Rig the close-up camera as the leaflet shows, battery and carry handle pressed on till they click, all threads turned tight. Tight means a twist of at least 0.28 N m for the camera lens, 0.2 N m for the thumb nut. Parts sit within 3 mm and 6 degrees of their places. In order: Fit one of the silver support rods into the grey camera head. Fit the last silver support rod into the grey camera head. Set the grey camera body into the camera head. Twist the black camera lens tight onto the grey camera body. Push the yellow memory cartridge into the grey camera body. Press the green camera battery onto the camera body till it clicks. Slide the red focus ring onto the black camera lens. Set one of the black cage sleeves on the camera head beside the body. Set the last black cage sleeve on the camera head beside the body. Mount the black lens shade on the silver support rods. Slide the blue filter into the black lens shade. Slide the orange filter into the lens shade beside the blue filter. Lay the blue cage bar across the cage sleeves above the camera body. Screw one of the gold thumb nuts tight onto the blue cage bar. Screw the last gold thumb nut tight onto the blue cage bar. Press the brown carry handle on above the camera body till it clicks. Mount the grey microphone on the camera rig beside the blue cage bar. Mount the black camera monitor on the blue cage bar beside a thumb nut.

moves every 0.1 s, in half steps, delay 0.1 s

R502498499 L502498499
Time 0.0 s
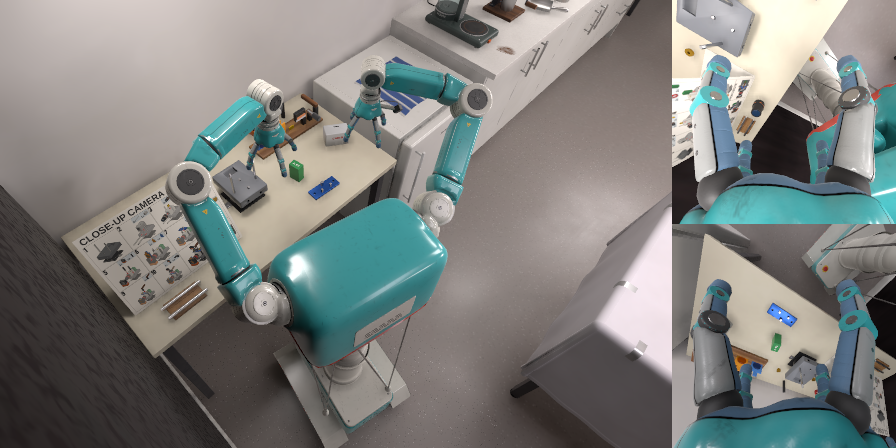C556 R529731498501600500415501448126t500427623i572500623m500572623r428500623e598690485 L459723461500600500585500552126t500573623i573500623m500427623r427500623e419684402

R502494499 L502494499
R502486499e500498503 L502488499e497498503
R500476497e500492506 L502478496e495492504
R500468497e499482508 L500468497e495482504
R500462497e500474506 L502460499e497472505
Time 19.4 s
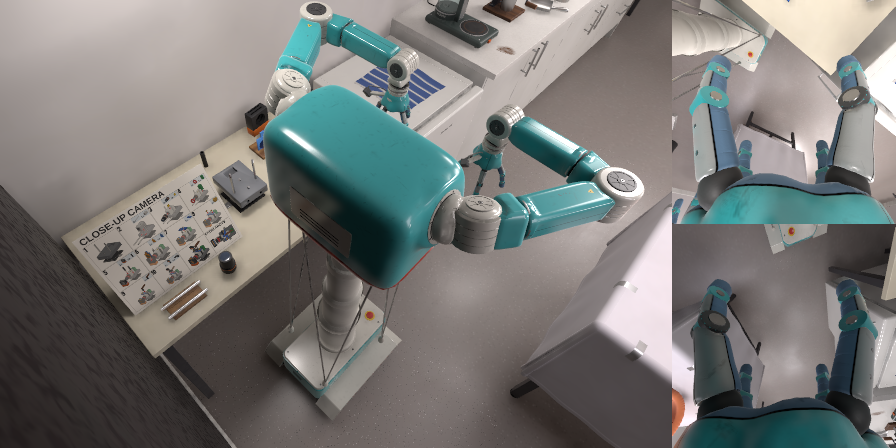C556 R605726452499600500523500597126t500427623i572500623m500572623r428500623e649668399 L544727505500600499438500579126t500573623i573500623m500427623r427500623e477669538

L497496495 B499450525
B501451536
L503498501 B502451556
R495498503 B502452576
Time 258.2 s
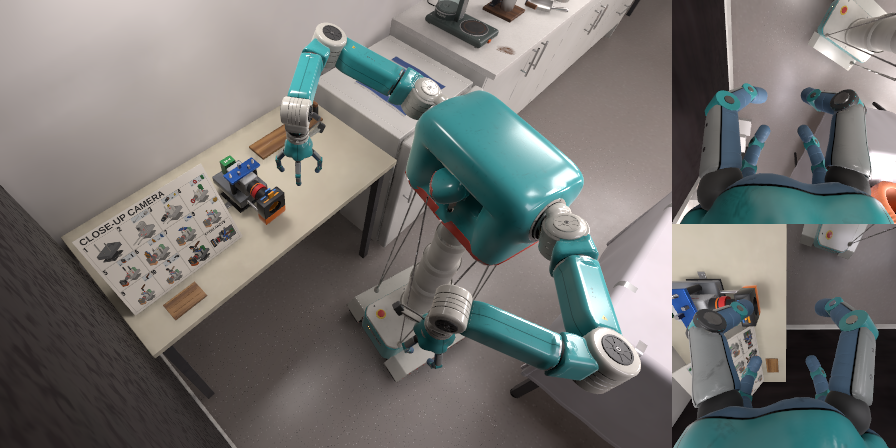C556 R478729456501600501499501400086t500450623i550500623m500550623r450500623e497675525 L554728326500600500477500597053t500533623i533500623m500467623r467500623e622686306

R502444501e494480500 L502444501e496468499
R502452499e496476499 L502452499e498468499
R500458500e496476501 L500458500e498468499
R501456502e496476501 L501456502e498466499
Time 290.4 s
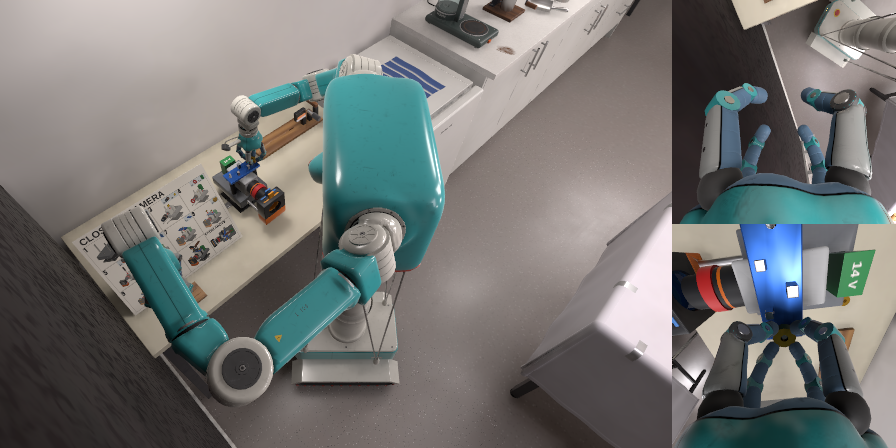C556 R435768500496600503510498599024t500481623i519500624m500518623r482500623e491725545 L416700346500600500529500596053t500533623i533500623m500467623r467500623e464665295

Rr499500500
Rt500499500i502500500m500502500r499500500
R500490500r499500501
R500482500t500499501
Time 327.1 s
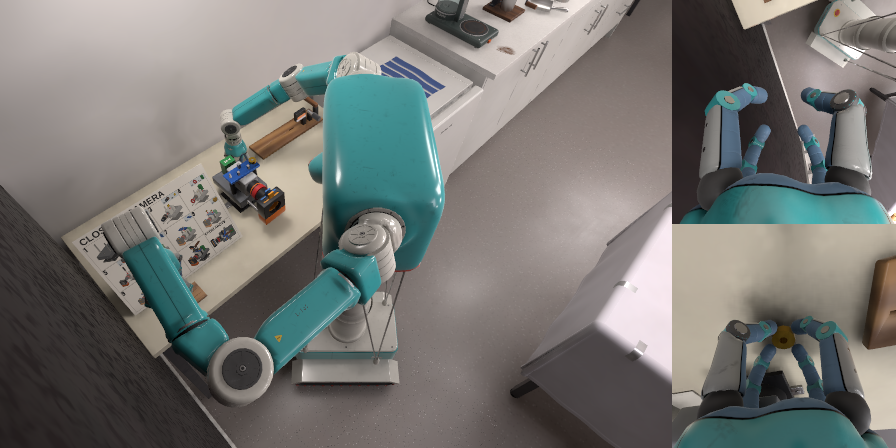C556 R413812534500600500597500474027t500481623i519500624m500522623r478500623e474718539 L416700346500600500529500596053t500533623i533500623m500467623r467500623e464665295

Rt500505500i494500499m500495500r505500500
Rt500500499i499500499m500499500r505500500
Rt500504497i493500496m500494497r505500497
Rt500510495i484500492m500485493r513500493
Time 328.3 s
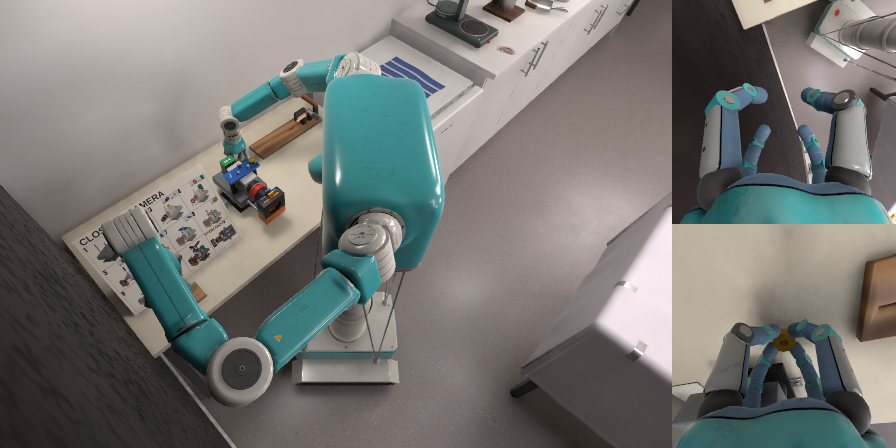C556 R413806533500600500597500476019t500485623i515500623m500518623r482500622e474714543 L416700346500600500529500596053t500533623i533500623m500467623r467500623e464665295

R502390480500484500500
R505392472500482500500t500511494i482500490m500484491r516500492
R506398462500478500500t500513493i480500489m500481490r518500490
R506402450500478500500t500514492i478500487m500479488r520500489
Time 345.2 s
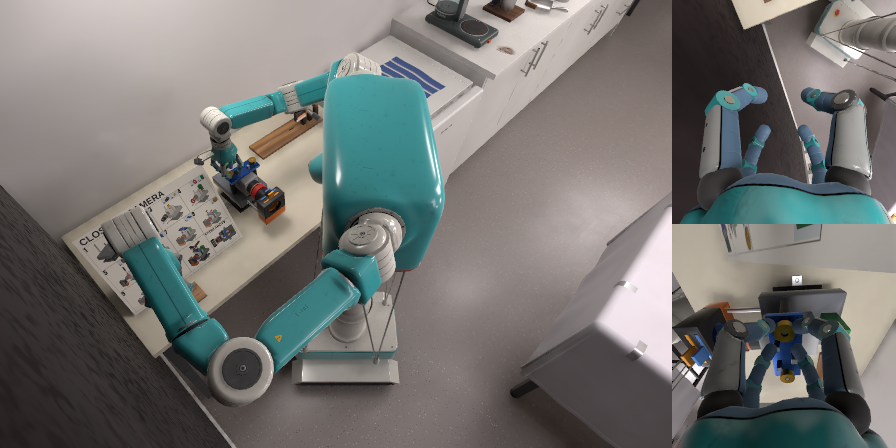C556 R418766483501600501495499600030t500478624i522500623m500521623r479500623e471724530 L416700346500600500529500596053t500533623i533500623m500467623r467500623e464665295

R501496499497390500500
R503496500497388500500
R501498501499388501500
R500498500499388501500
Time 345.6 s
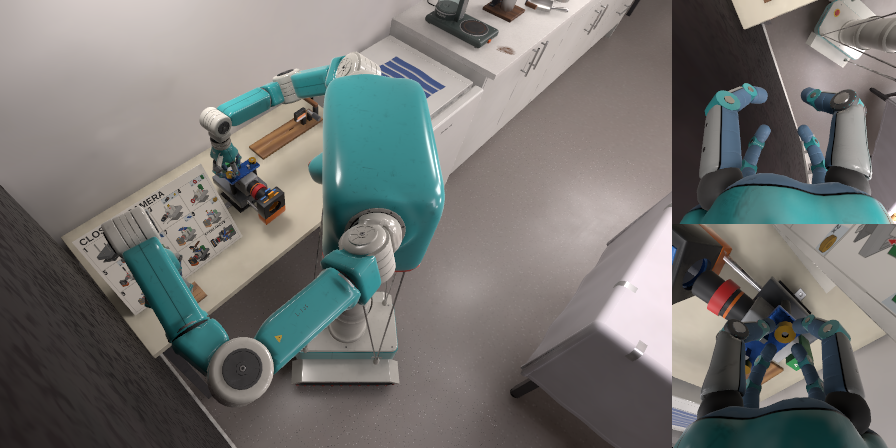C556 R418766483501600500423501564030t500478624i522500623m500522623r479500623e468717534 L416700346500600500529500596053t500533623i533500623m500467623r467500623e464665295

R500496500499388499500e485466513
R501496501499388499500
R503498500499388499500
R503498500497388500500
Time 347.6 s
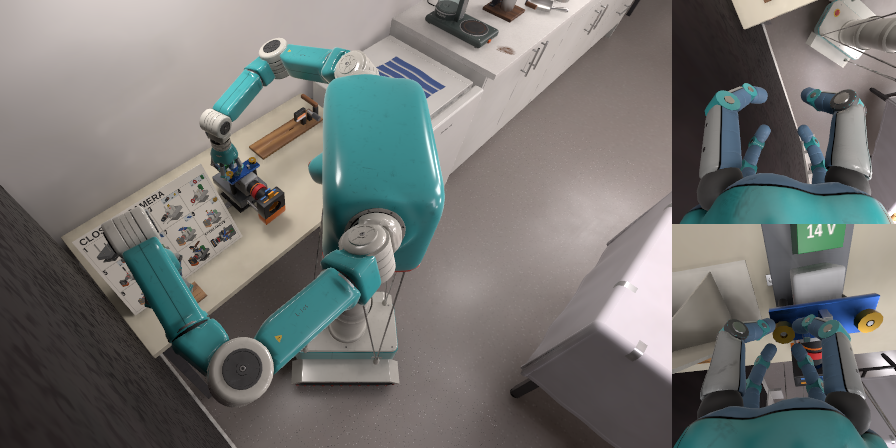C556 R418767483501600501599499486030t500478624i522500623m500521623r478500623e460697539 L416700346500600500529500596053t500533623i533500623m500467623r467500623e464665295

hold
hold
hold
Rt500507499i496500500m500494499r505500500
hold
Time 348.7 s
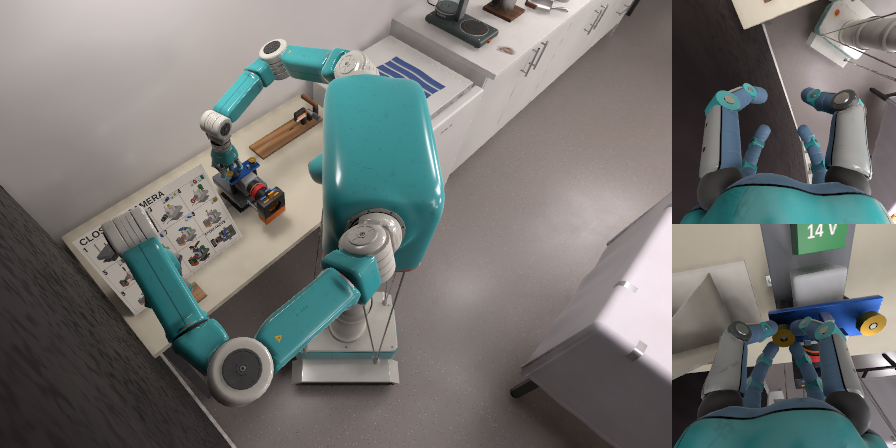C556 R418768483501600501599499486022t500482623i518500623m500517623r483500623e460697539 L416700346500600500529500596053t500533623i533500623m500467623r467500623e464665295

hold
hold
R503496500500524500500i483500491
R503496500500568500500
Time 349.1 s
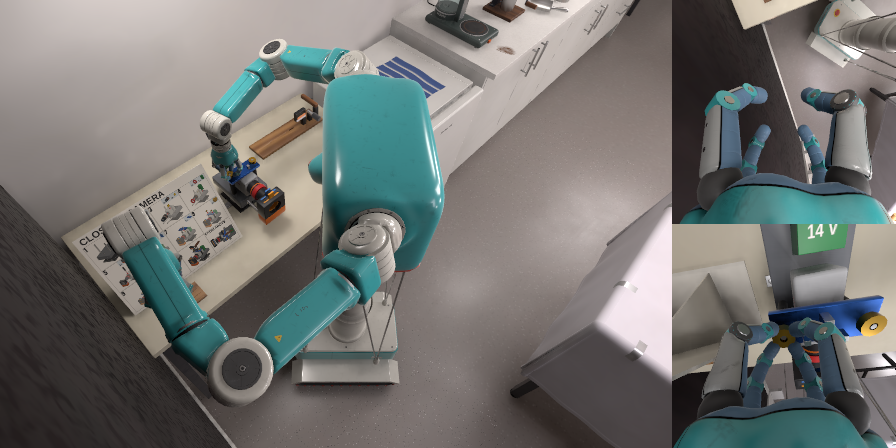C556 R418768483501600501599499486019t500483623i517500622m500516622r484500622e460697539 L416700346500600500529500596053t500533623i533500623m500467623r467500623e464665295

R503496500501600501500
R503496500503610500500
R503496500503612500500
R503496500501614501500
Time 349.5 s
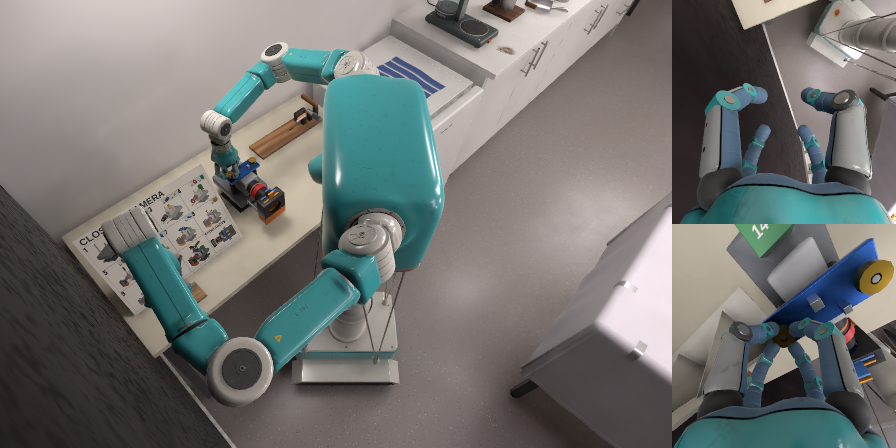C556 R418768483501600501572500431019t500483623i517500622m500516622r484500622e461700539 L416700346500600500529500596053t500533623i533500623m500467623r467500623e464665295

R503496500501612501500
R503496500500612500500
R503496500501612499500
R504496498503612500500
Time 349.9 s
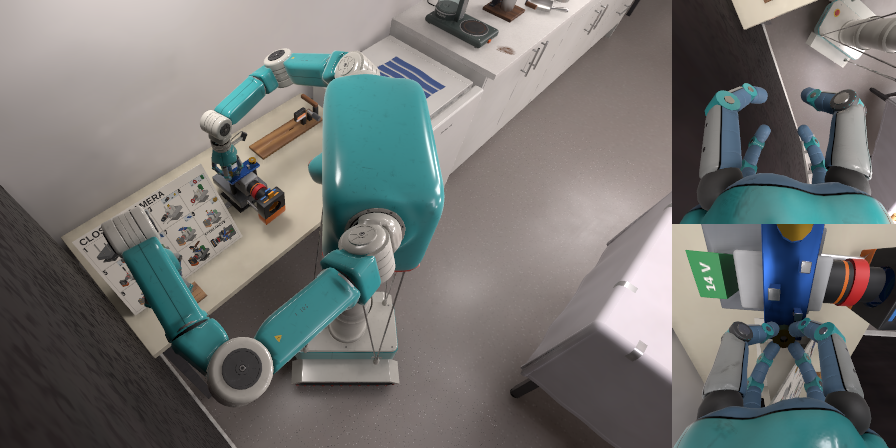C556 R418768483501600501498501400019t500483623i517500622m500516622r484500622e463705538 L416700346500600500529500596053t500533623i533500623m500467623r467500623e464665295

R504496498501614501500
R504496498501612501500
R504496498500612500500
R504496498501612499500
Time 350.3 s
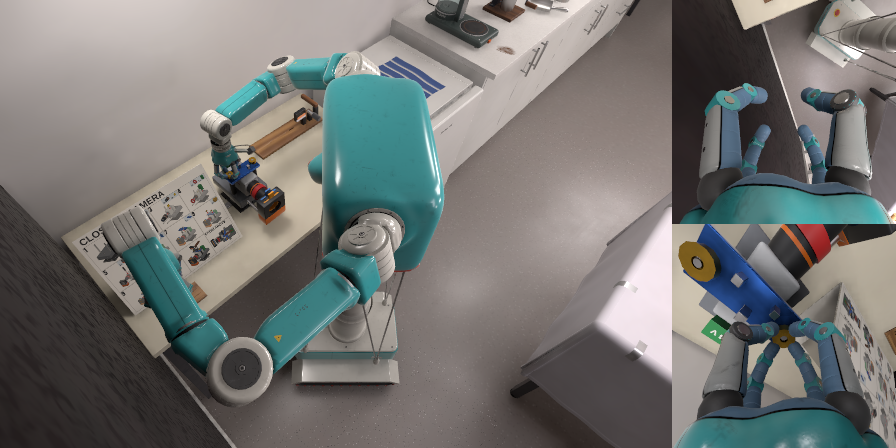C556 R418768483501600501425501434019t500483623i517500622m500516622r484500622e465710537 L416700346500600500529500596053t500533623i533500623m500467623r467500623e464665295

R504496498501612499500
R504496498501612501500
R504496498501612501500
R504496498503612500500
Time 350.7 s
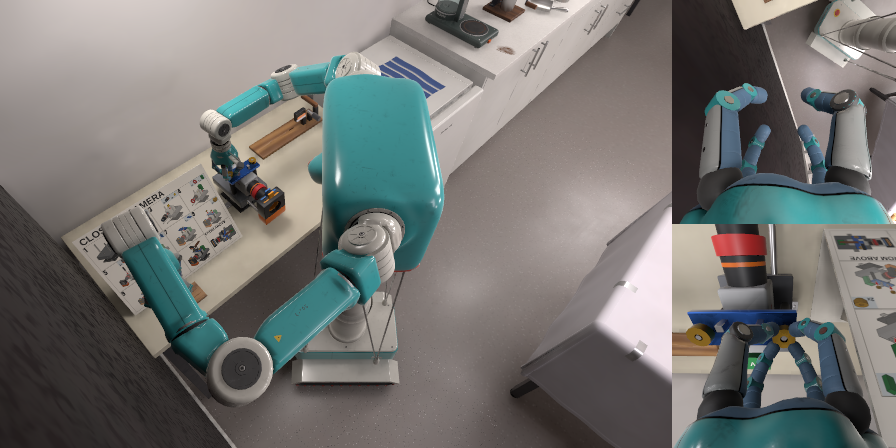C556 R418768483501600501401501510019t500483623i517500622m500516622r484500622e468716535 L416700346500600500529500596053t500533623i533500623m500467623r467500623e464665295

R503496497501612499500
R503496497501612501500
R503496497501614501500e514528480
R503496497501614501500e507514490
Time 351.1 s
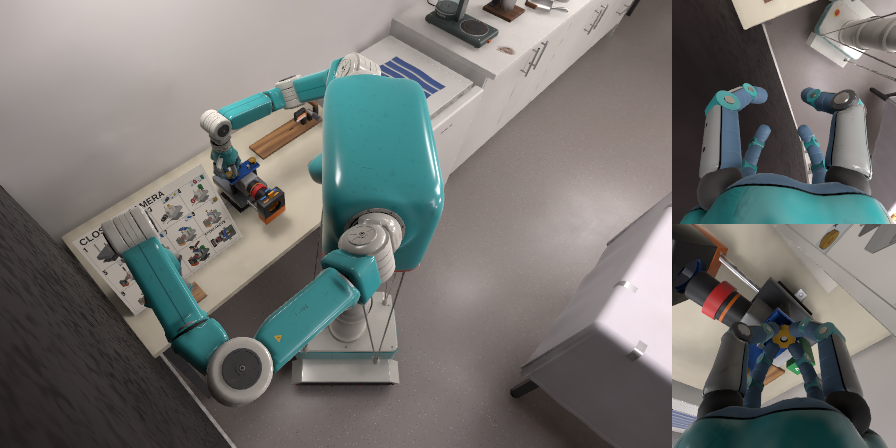C556 R418768483501600501440500580019t500484623i517500622m500516622r484500622e470723531 L416700346500600500529500596053t500533623i533500623m500467623r467500623e464665295

R503498497500612500500e505512491
R501498499500610500500
R501496499503612500500
R501496499503612500500
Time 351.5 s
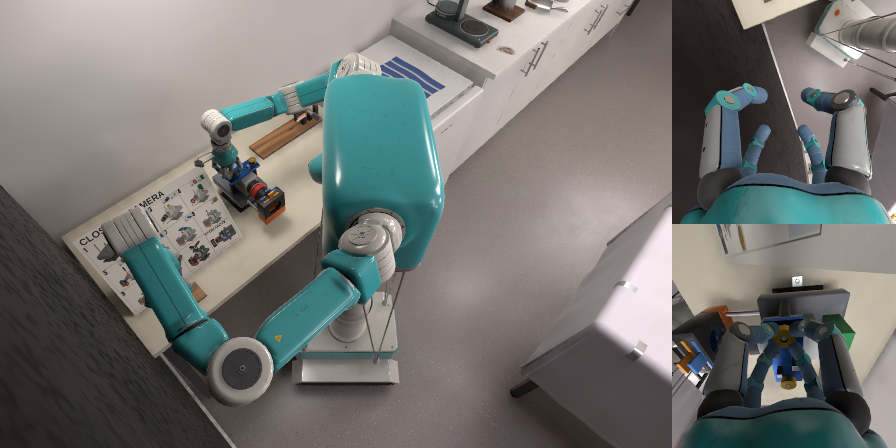C556 R418768483501600500518500598019t500484623i517500622m500516622r484500622e472727528 L416700346500600500529500596053t500533623i533500623m500467623r467500623e464665295

R501498499501588501500e518536461
R503498500500544500500
hold
hold
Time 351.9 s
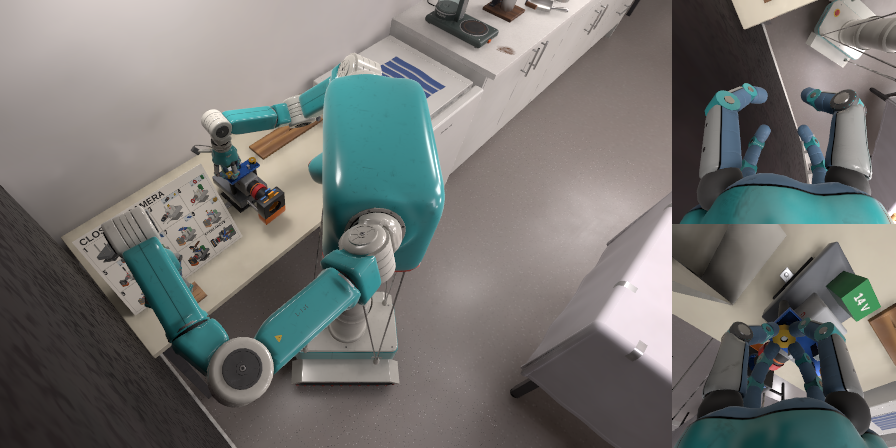C556 R418768483501600500571499570019t500483623i517500622m500516622r484500622e476733521 L416700346500600500529500596053t500533623i533500623m500467623r467500623e464665295

Rt500511495i487500494m500486493r514500493
Rt500504498i495500498m500495498r505500498
Rt500499500i501500500m500501500r499500500
Rt500498500i502500500m500502500r498500500
Rt500497500i503500500m500503500r497500500
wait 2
Rt500499500m500501500r498500500
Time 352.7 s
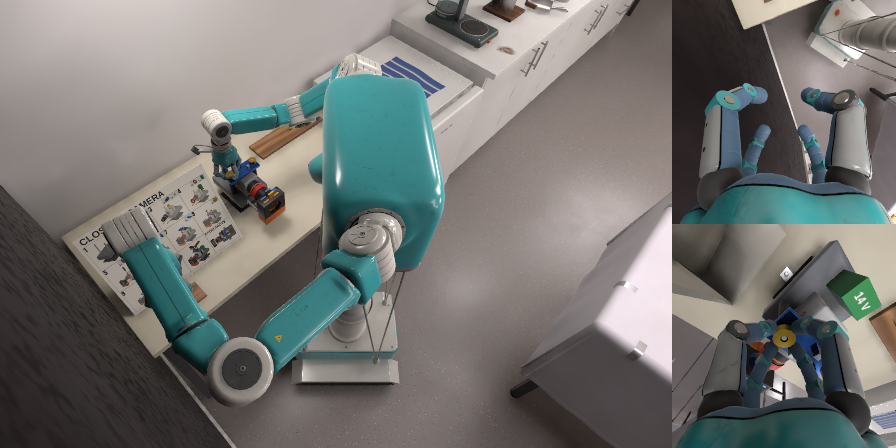C556 R418769483502600500571499571027t500479623i520500623m500519623r481500623e475733522 L416700346500600500529500596053t500533623i533500623m500467623r467500623e464665295

R501494499m500501500
R501488499m500502500
R500480500500494500500
R501484501500454500500i501500500r499500500
R501492501499412501500
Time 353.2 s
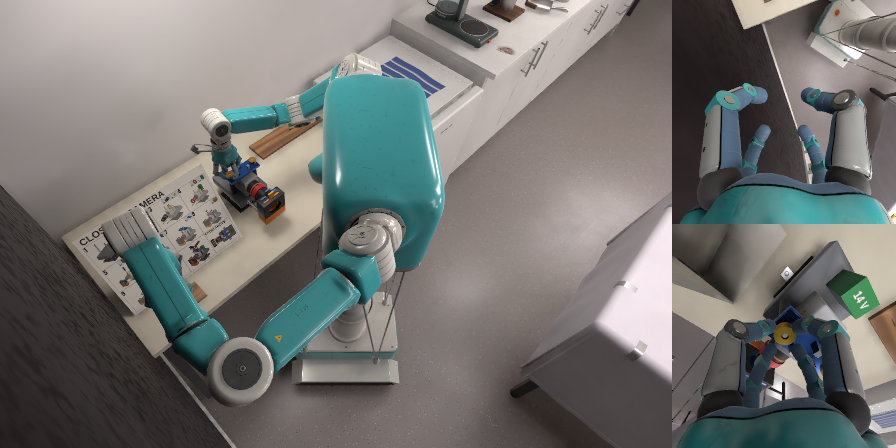C556 R418767483502600500570499572029t500479623i521500623m500521623r479500623e475733522 L416700346500600500529500596053t500533623i533500623m500467623r467500623e464665295

R501496499499392501500
R501496499497388500500e478450543
R501496499499388499500
R501498501499390499500
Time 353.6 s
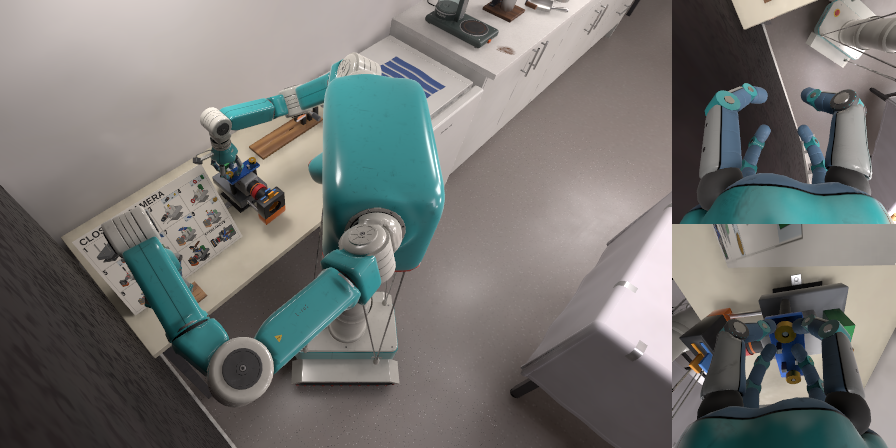C556 R418766483501600501494499600029t500479623i522500623m500522623r478500623e470723531 L416700346500600500529500596053t500533623i533500623m500467623r467500623e464665295

R503498500497390500500
R501496501497390500500e486466523
R501496501497388500500
R501498501497388500500
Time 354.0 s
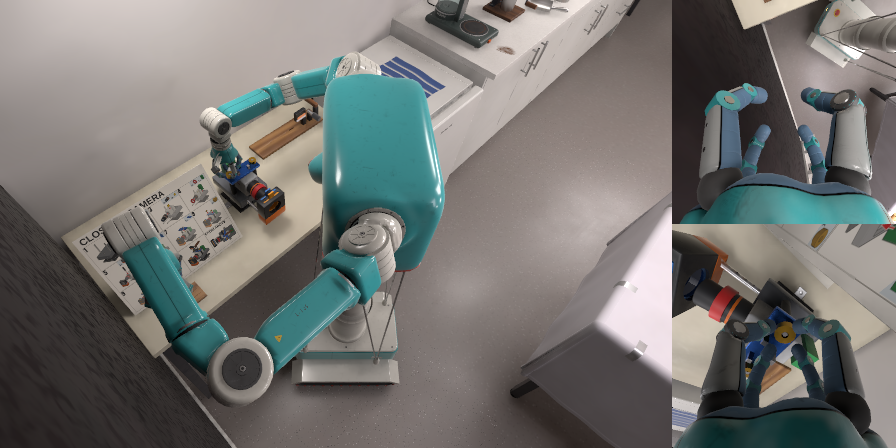C556 R418766483501600501431500572029t500479623i522500623m500522623r478500623e468718534 L416700346500600500529500596053t500533623i533500623m500467623r467500623e464665295

R501498499499388501500
R501496499499388501500
R503496500499388499500
R501496501499388499500
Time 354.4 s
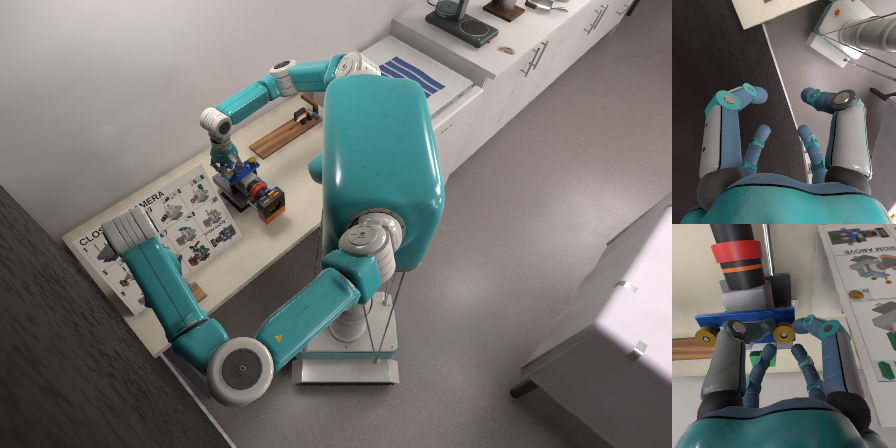C556 R418766483501600500400501498029t500479623i522500623m500522623r478500623e466712537 L416700346500600500529500596053t500533623i533500623m500467623r467500623e464665295

R500498500500388500500
R501498499499388501500
R503498500497388500500
R501496501499388499500
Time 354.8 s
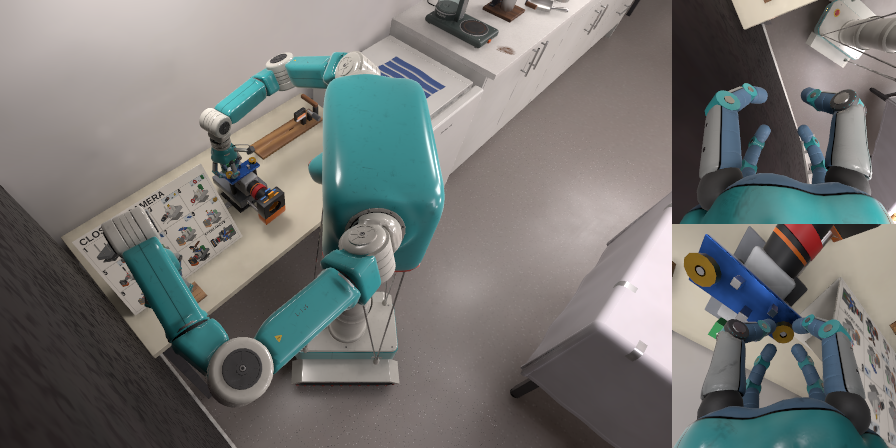C556 R418766483501600501434501425029t500479623i522500623m500522623r478500623e464707538 L416700346500600500529500596053t500533623i533500623m500467623r467500623e464665295

R501496501499388499500
R501498499499388501500
R503498500499388501500
R503496500499386499500
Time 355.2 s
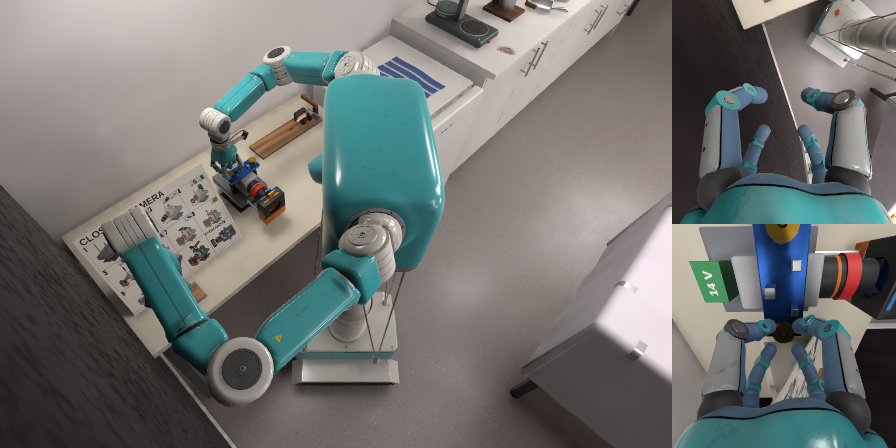C556 R418766483501600501510501400029t500479623i522500623m500522623r478500623e462702539 L416700346500600500529500596053t500533623i533500623m500467623r467500623e464665295

R500496500499386499500
R500498500497388500500
R503498500497388500500
R503498500499396501500
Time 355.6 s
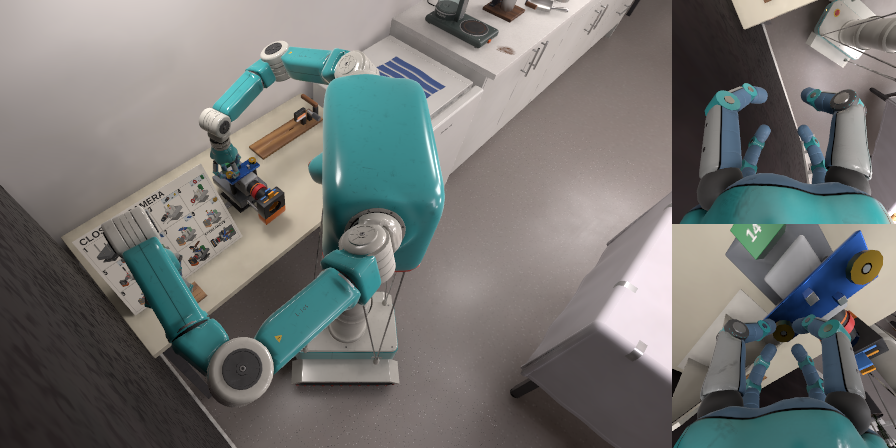C556 R418766483502600501580499440029t500479623i522500623m500522623r478500623e460698539 L416700346500600500529500596053t500533623i533500623m500467623r467500623e464665295

R503502500500434500500
R501506499
R501508499500496500500
R501508501
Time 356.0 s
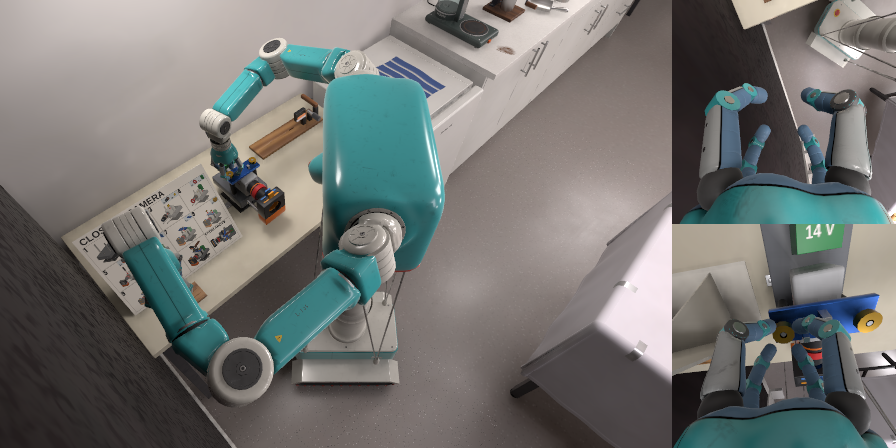C556 R418767483502600501599499486029t500479623i522500623m500522623r478500623e459697539 L416700346500600500529500596053t500533623i533500623m500467623r467500623e464665295

hold
hold
hold
Rt500505500i496500500m500496500r504500500
hold
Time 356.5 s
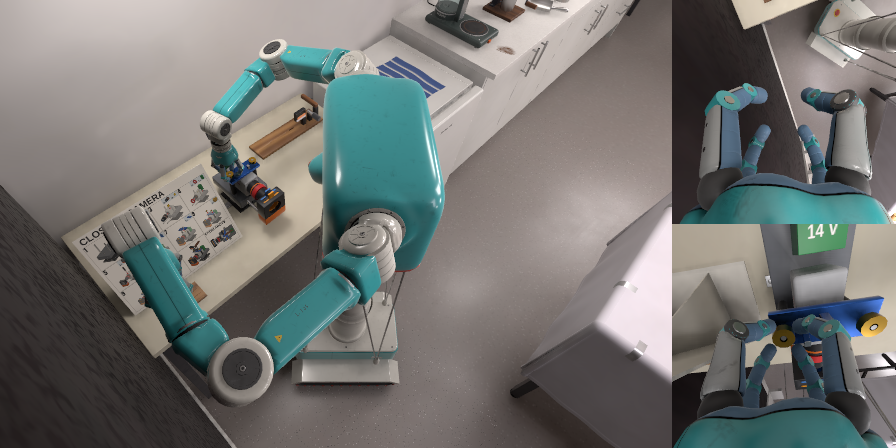C556 R418768483501600501599499486029t500479623i522500623m500522623r478500623e460697539 L416700346500600500529500596053t500533623i533500623m500467623r467500623e464665295

Rt500505500i496500500m500496500r505500500
Rt500501499i496500500m500496500r505500500
Rt500500499i496500500m500496500r505500500
Rt500504499i497500499m500498499r503500499
Rt500510496i490500495m500491495r510500495
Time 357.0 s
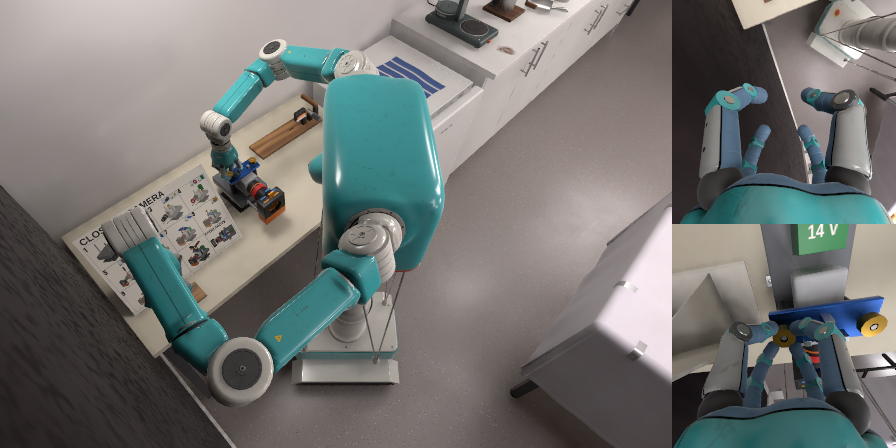C556 R418768483501600501599499486022t500482623i518500624m500517623r483500624e460697539 L416700346500600500529500596053t500533623i533500623m500467623r467500623e464665295

Rt500514493i483500490m500484491r517500490
Rt500515493i481500490m500482490r519500489
Rt500514493i482500490
R503496500500524500500
R503496500500568500500
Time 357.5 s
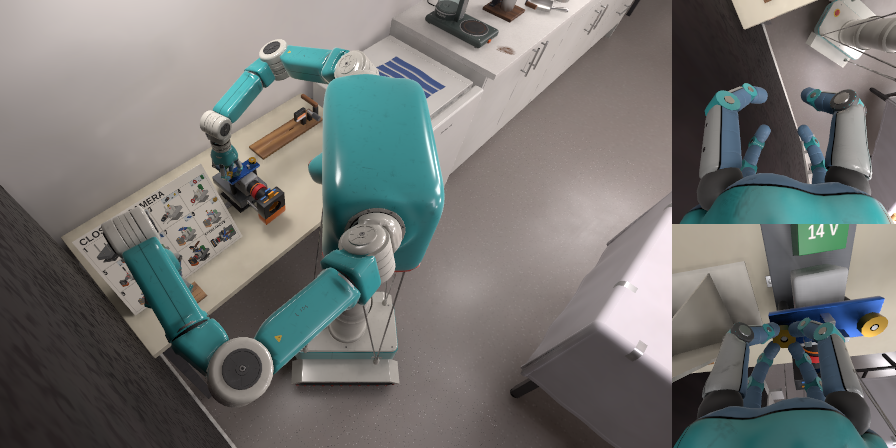C556 R418768483501600501599499484019t500484623i516500622m500516622r484500623e460697539 L416700346500600500529500596053t500533623i533500623m500467623r467500623e464665295

R503498500501600501500
R504498498501610501500
R504496498503614500500
R503496500501614499500
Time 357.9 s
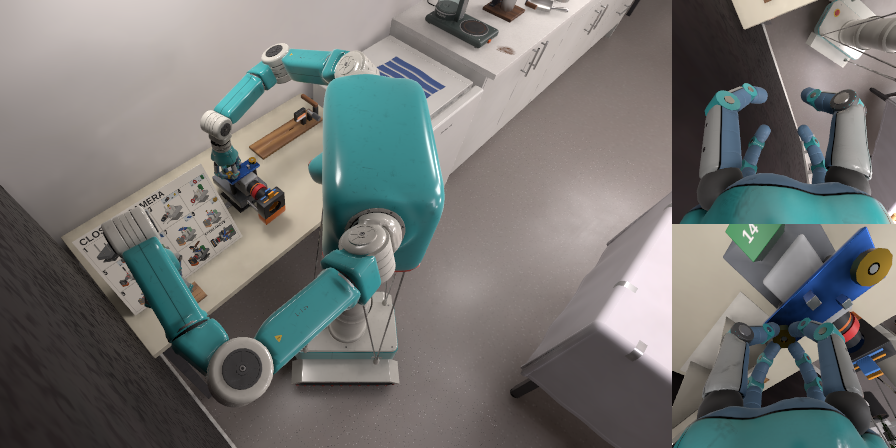C556 R418769483501600501564500424019t500484623i516500622m500516622r484500623e461701539 L416700346500600500529500596053t500533623i533500623m500467623r467500623e464665295

R503496500500612500500
R504498498501612501500
R504498498503612500500
R503496497501612499500
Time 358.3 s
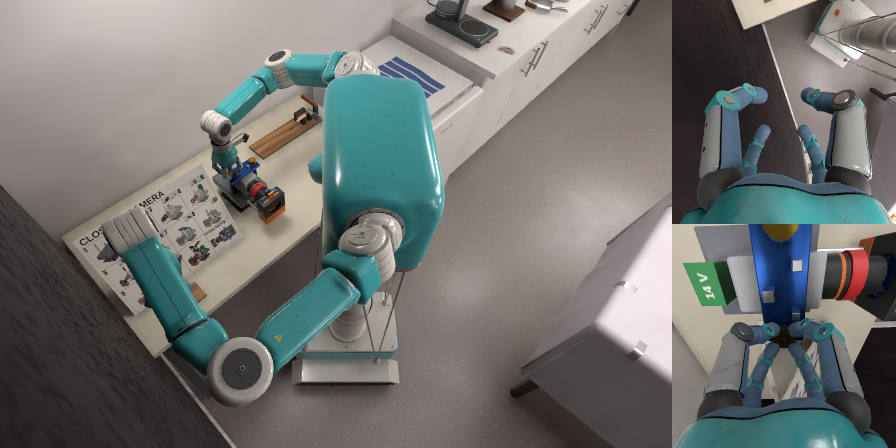C556 R418769483501600501487501401019t500484623i516500622m500516622r484500623e463705538 L416700346500600500529500596053t500533623i533500623m500467623r467500623e464665295

R501496499500612500500
R504496498501612501500
R503496497501612501500
R501498499500612500500
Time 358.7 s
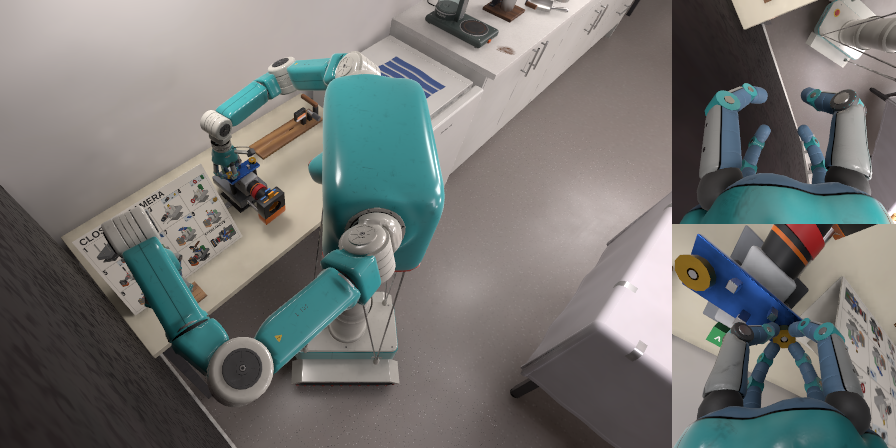C556 R418769483501600501419501442019t500484623i516500622m500516622r484500623e465710537 L416700346500600500529500596053t500533623i533500623m500467623r467500623e464665295

R501498499500612500500
R501496499503614500500e508522489
R501496499503612500500
R501498499501612501500
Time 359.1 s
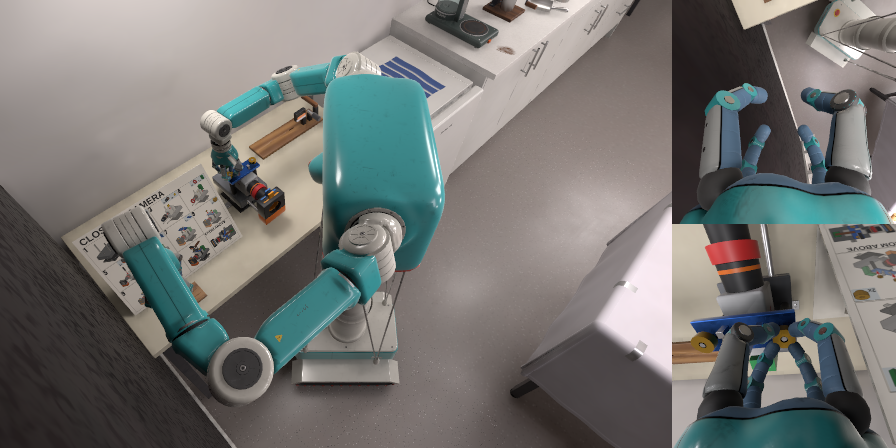C556 R418769483501600501405501530018t500484623i516500622m500516622r484500623e468717534 L416700346500600500529500596053t500533623i533500623m500467623r467500623e464665295

R501498499501612501500
R501498499500612500500
R501498499500612500500
R503498500503614500500e511524483
